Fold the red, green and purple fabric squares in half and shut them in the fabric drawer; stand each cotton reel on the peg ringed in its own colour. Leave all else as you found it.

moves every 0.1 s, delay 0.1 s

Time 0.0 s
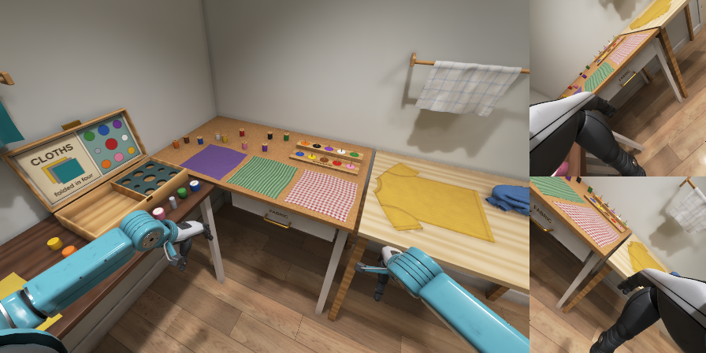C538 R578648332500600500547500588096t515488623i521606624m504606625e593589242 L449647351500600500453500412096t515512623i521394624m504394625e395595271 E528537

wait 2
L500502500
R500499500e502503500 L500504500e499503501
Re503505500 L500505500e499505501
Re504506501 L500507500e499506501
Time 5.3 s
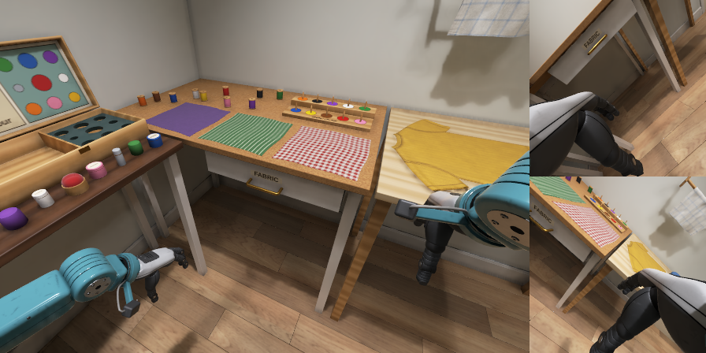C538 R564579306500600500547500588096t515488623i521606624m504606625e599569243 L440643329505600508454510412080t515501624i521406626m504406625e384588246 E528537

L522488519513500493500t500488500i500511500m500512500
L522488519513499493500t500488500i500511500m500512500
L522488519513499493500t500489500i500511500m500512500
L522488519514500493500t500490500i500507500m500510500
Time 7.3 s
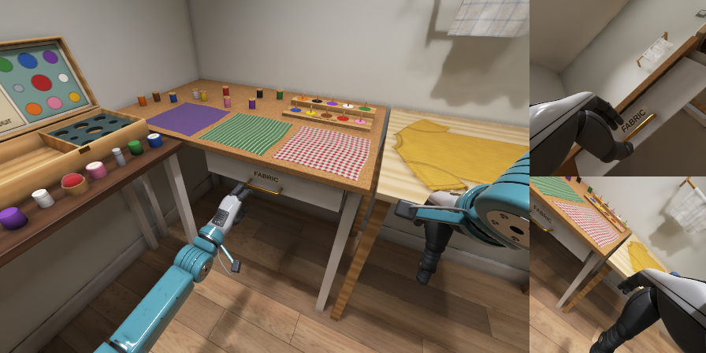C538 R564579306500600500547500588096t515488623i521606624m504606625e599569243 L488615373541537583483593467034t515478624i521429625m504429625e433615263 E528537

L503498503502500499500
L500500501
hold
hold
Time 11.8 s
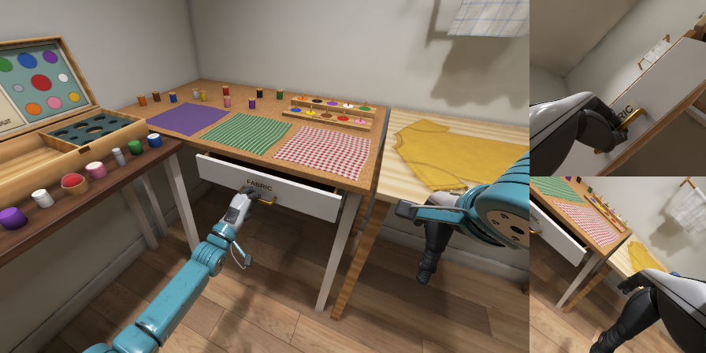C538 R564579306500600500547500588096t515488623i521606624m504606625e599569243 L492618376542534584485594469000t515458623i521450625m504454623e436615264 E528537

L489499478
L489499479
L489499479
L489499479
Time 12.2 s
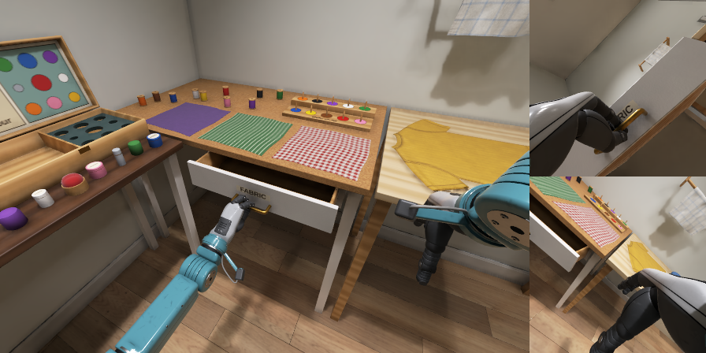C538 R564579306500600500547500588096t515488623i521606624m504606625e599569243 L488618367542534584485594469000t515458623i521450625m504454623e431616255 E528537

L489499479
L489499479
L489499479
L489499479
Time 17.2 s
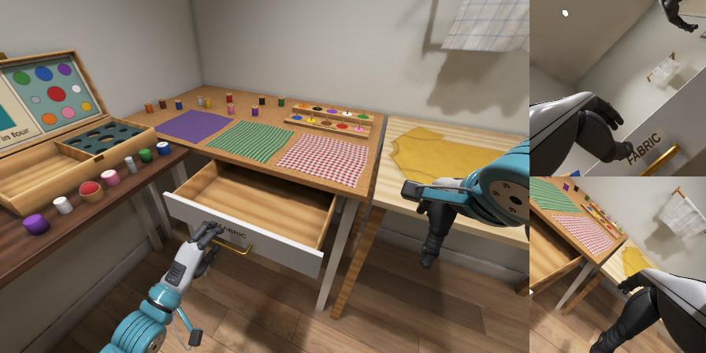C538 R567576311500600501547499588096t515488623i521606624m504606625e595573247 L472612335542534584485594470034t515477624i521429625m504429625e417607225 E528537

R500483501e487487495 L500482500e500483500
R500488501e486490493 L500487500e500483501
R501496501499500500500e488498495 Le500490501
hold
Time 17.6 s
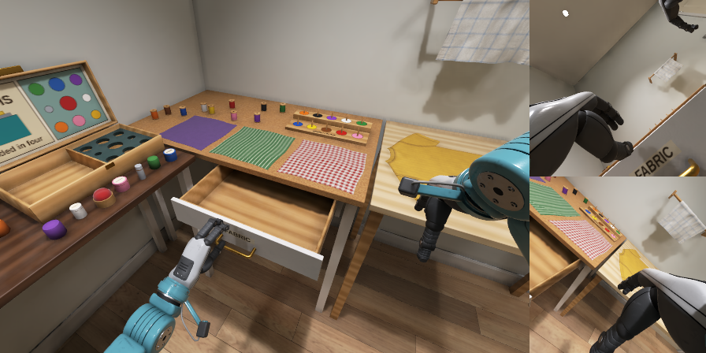C538 R569580316500600500546500589096t515488623i521606624m504606625e591578249 L474615339542534584485594470034t515477624i521429625m504429625e419609229 E528537

L501501501
hold
hold
R501500501t500502501i500498501m500497500 L499497501497501502500t500503500i500497500m500497500
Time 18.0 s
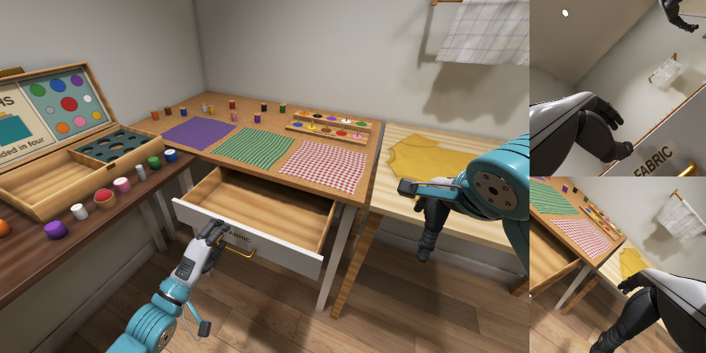C538 R569580315500600500547500588096t515488623i521606624m504606625e591578249 L474615339542534584485594470034t515477624i521429625m504429625e419609229 E528537

R502501503t500508501i500492501m500492500e505496498 L499494503494503504500t500509500i500491500m500491500
R504502504t500511501i500489501m500488500e508494498 L498491505492504506500t500513500i500487500m500487500
R506502505t500512500i500487500m500488500e508495498 L498489506490505508500i500490500m500490500
R507503505t500512500i500489500m500488500e505497498 L498487507489506509500
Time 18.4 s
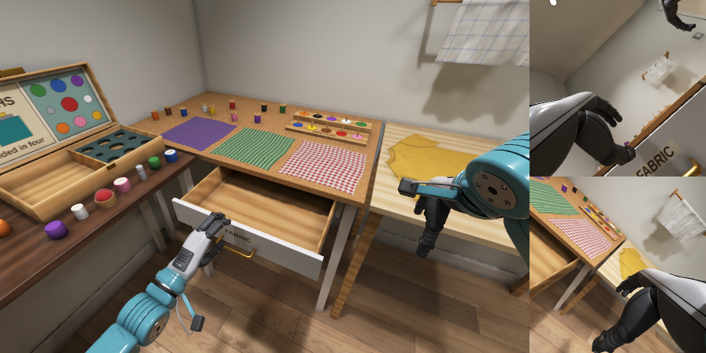C538 R571581317500600500547500588080t515499624i521594626m504595625e593576248 L473612341543547577475588460056t515488624i521417626m504417625e411607232 E528537

R506502505t500502500i500499500m500499500 L498487507488506508500
R506502505t500510500i500494500m500496500 L498487507488505508500
R507503506t500503500i500498500 L499487507489505509500
R507503506501499500500t500505500i500496500m500495500 L499487507489506509500
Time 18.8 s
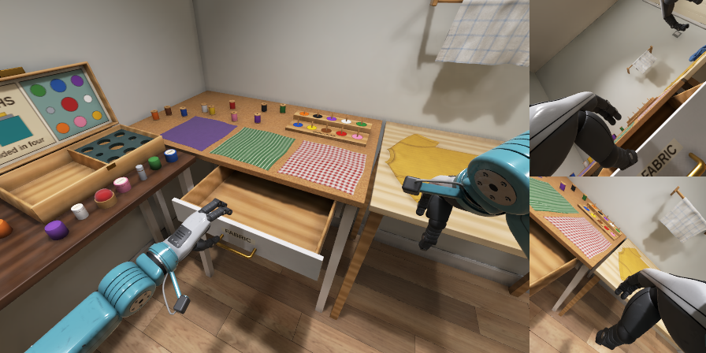C538 R573582319500600500547500589064t515508624i521587626m504589625e594575247 L473608343541565564460576448060t515491624i521416625m504416625e399601244 E528537

R506502505m500499500 L499488507489506509500
R506502505t500512500i500492500m500497500 L499488507489506509500
R506503505t500501500i500499500 L500488507488506508500
R506503505t500505500i500497500m500497500 L501489507488506508500
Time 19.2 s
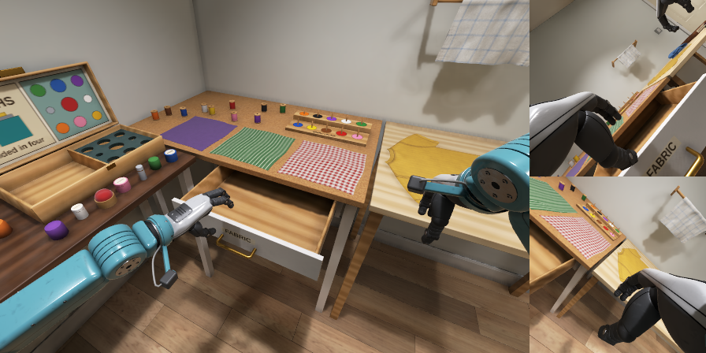C538 R576583322500600500546500589054t515515625i521582626m504586625e595575247 L472603346537580548446560441060t515491624i521416625m504416625e388590261 E528537

R506502506t500495500i500503500m500499500 L502490506489506509500
R506502506t500496500 L503491506489505509500
R506503505 L505491506488505508500
R506503505 L510489507489504508500
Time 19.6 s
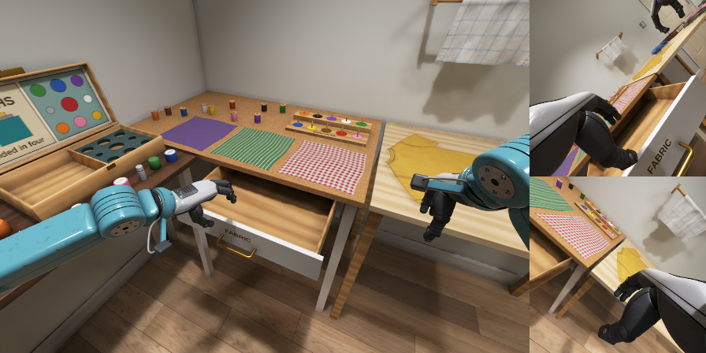C538 R579584324500600500546500589059t515510625i521584626m504584625e595575247 L473600347529591530435542437060t515491624i521416625m504416625e383574279 E528537

R507503506 L515488508490501507500
R507502506 L522490508493498505500e524509532
R506502505500499500500 L529493506495496503500e537532527
R505502504 L537494505496495503500e546535528
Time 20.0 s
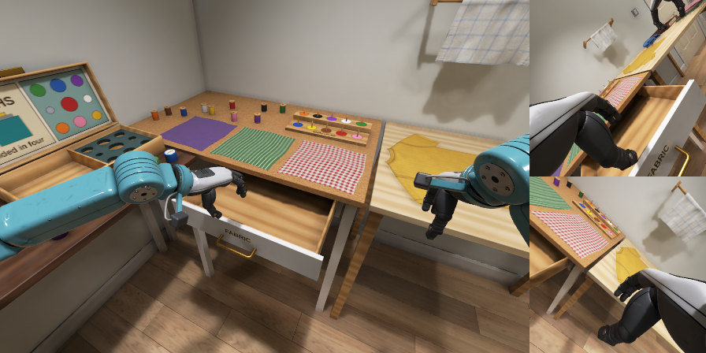C538 R581585326500600500545500589060t515510624i521585626m504584625e595575247 L482596350521596519433529431060t515491624i521416625m504416625e392575293 E528537

R506502505 L542493505497495503500
R506503505 L545494505496494503500
R506503505 L546495504496494503500
R506503506 L546494504496494504500
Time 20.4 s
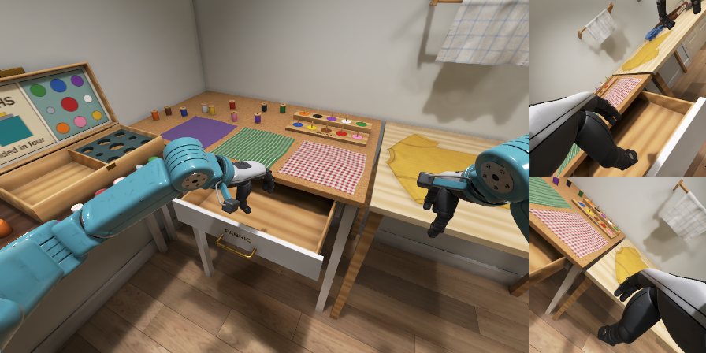C538 R584586328500600500545500589060t515510624i521585626m504584625e595574247 L500594352515598515438521424060t515491624i521416625m504416625e416584306 E528537

R506502505 L546494504496494504500
R506502505 L546495505496494503500
R506503506 L546495505496494503500e552490515
R506503506 L545495505496494503500e551485513
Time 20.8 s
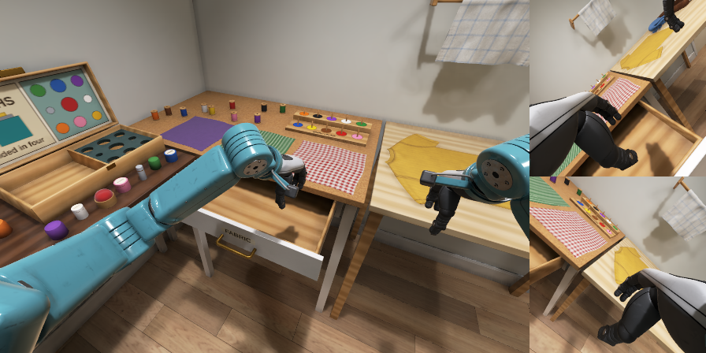C538 R587588331500600500545500589060t515510624i521585626m504584625e595574248 L520592354508599509444512418060t515491624i521416625m504416625e440583314 E528537

R506503505 L545495505496493503500
R506503505501499500500 L545496504496494503500
R507503505 L545495504496494503500
R506502505 L540496504496494503500
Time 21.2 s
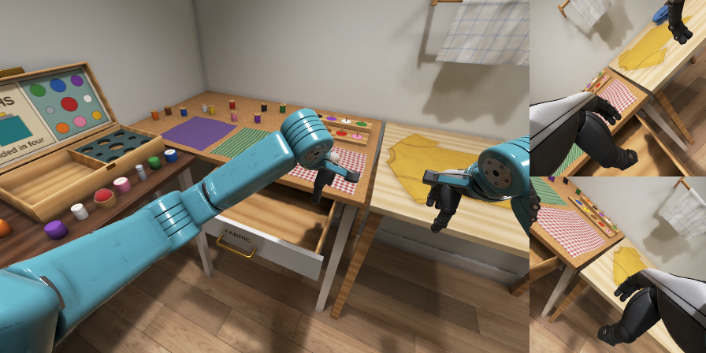C538 R589589333500600501544499590060t515510624i521585626m504584625e595573248 L539590356502600503452503412060t515491624i521416625m504416625e463576316 E528537

R504501504 L532497503497496502500
R502501502 L520498502499498501500
L509499501500499500500
hold
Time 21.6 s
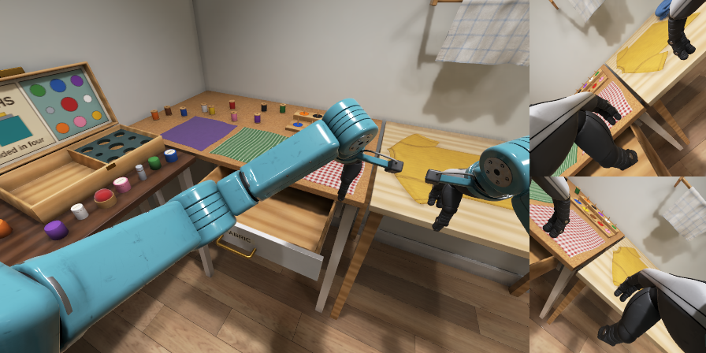C538 R591589334500600501544499590060t515510624i521585626m504584625e595573248 L549589356499600500456499410060t515491624i521416625m504416625e474570315 E528537

R500500500
hold
L500500501e496495504
Le491486509
Le488480513
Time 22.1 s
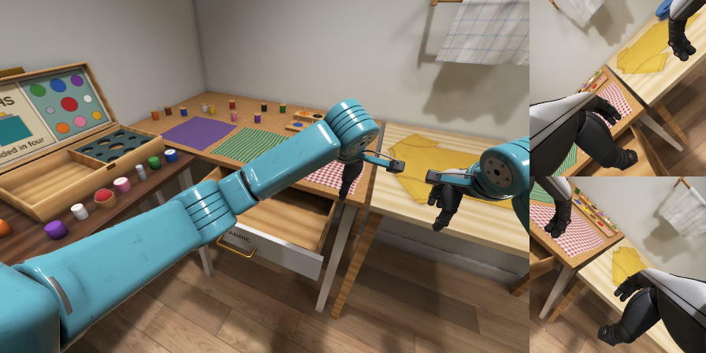C538 R591589334500600501544499590060t515510624i521585626m504584625e595573248 L549589356500600500456500410060t515491624i521416625m504416625e472568317 E528537

L500500500e488477513
Le489476511
Le490474510
R500500500 Le491473509
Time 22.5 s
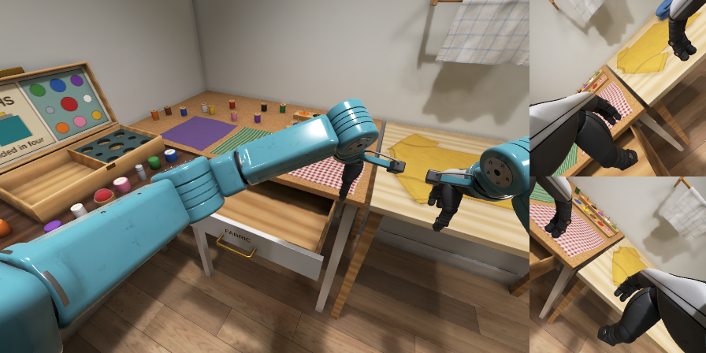C538 R591589334500600501544499590060t515510624i521585626m504584625e595573248 L549589356499600500456500410060t515491624i521416625m504416625e467557321 E528537

Le493473507
Le494472505
Le496475503
hold
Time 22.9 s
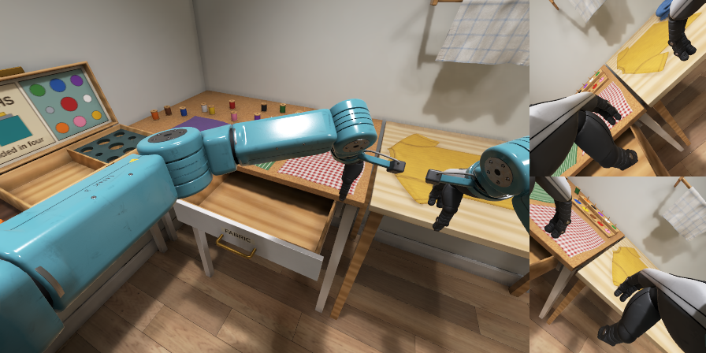C538 R591589334500600501544499590060t515510624i521585626m504584625e595573248 L549589356500600500456500410060t515491624i521416625m504416625e465546324 E528537

hold
hold
hold
hold
Re508491498
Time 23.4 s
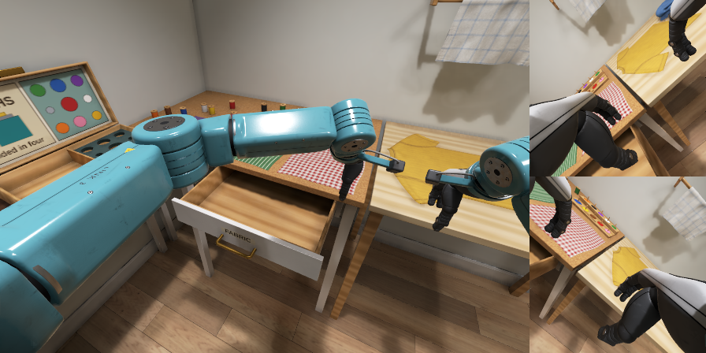C538 R591589334500600501544499590060t515510624i521585626m504584625e595573248 L549589356500600500456500410060t515491624i521416625m504416625e465545324 E528537

Re515482496
Re518478495
Re516478496
Re515477496
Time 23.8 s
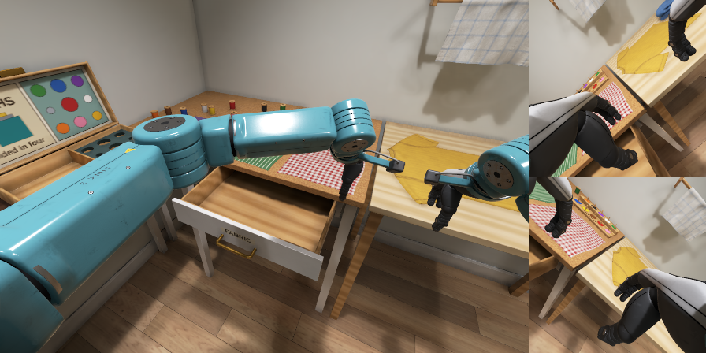C538 R591589334500600501544499590060t515510624i521585626m504584625e602565246 L549589356500600500456500410060t515491624i521416625m504416625e465545324 E528537

Re513476497
Re510478497
hold
hold
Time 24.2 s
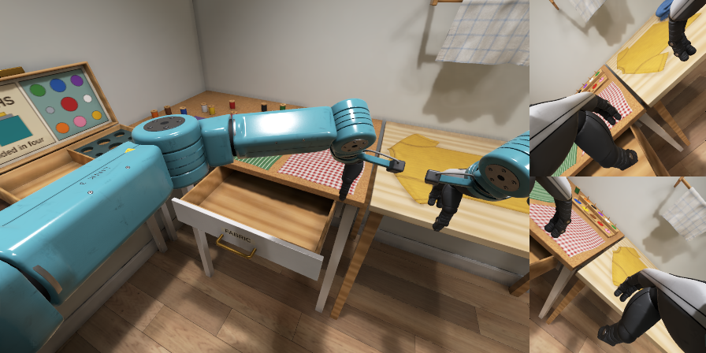C538 R591589334500600501544499590060t515510624i521585626m504584625e606556245 L549589356500600500456500410060t515491624i521416625m504416625e465545324 E528537

hold
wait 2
B501501500
B506506500
B514514500
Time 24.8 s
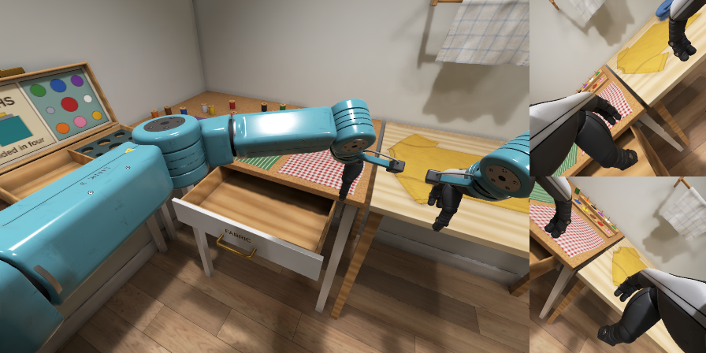C538 R591589334500600501544499590060t515510624i521585626m504584625e606557246 L549589357500600500456500410060t515491624i521416625m504416625e465545325 E528537

B522523500
B529531500
B535538500
B540542500
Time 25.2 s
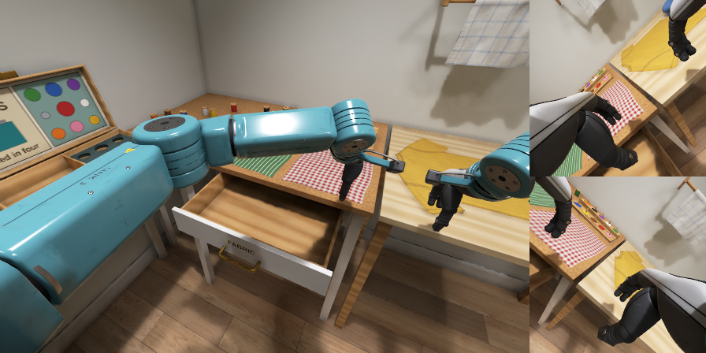C538 R591589334500600501544499590060t515510624i521585626m504584625e605557248 L549589356500600500456500410060t515491624i521416625m504416625e464545327 E528537

B542544501
B543545501
B542544500
B539541500
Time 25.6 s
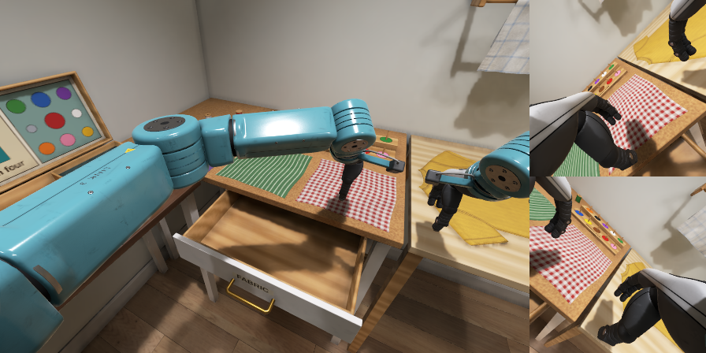C538 R591589334500600501544499590060t515510624i521585626m504584625e605556248 L549589356500600500456500410060t515491624i521416625m504416625e464545327 E528537

B535537500
B529531500
B522523500
B514514500
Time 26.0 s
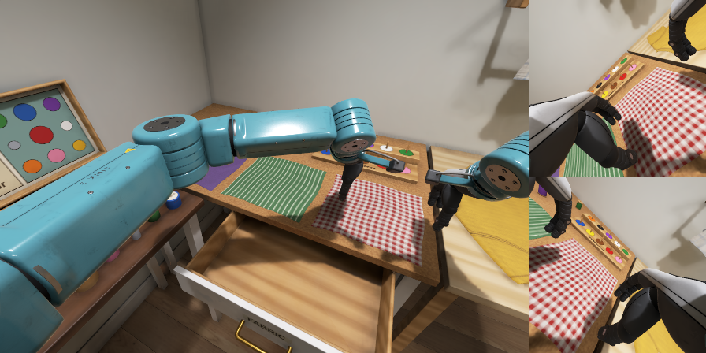C538 R591589334500600501544499590060t515510624i521585626m504584625e606556246 L549589356500600500456499410060t515491624i521416625m504416625e465545325 E528537

B506506500
hold
L500499499
hold
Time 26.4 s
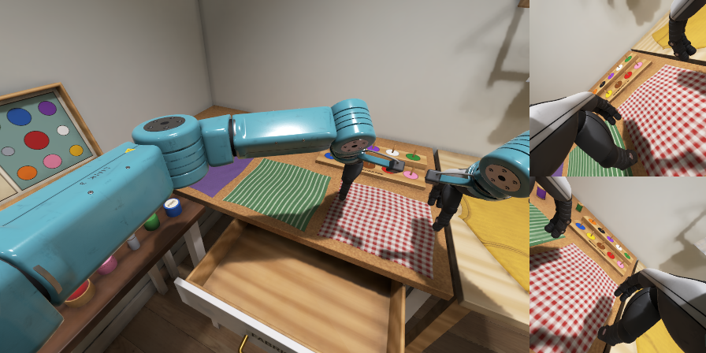C538 R591589334500600501544499590060t515510624i521585626m504584625e606556245 L549589356500600500456500410060t515491624i521416625m504416625e465545324 E528537

hold
hold
hold
E493501
E470503
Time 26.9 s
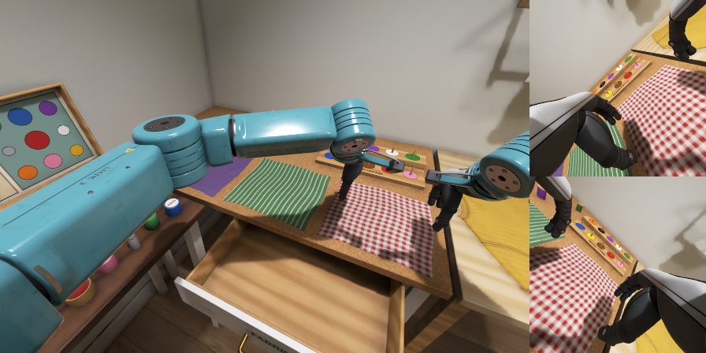C538 R590589335500600501544499590060t515510624i521585626m504584625e606557245 L549589357500600500456500410060t515491624i521416625m504416625e465545324 E528537

E439506
E414508
E406509
E422508
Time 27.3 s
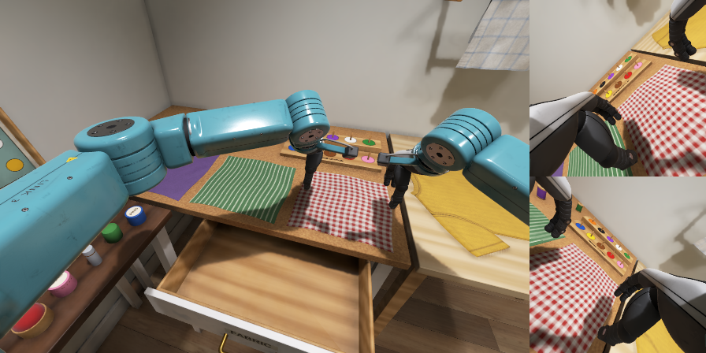C539 R559589355500600501519499598060t515510624i521585626m504584625e597556272 L513589365500600500481500402060t515491624i521416625m504416625e441545312 E513539

E452505
hold
hold
hold
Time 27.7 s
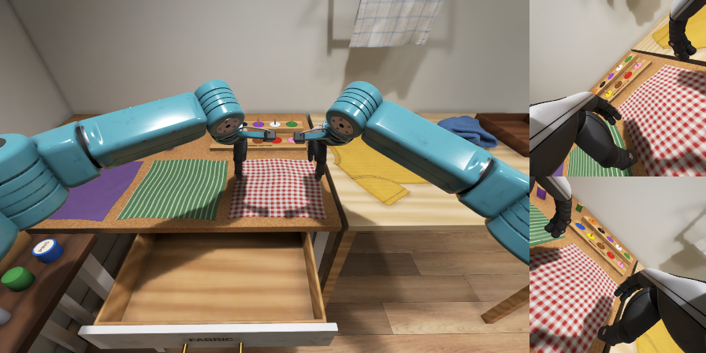C540 R530588365500600501498499600060t515510624i521585626m504584625e585555293 L483588365500600500502500400060t515491624i521416625m504416625e424544297 E500540

hold
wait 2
R500506504 L500506503
R500513508 L500513507
R500521512 L500521511
